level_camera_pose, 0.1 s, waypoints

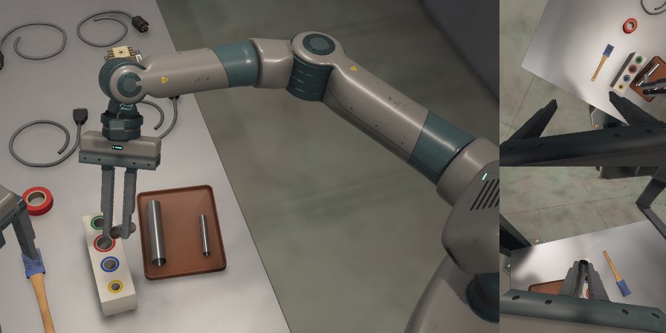R -188 1042 733, -6 82 -57, -99 1 11, 21. L -337 944 563, 0 100 0, 55 0 84, 128. Camera 1222, 3 76 65, 100 -4 0
R453761433494582443401501511021 L416736391500600500555500584128

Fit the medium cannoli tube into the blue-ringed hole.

R447758430484564425402501521000
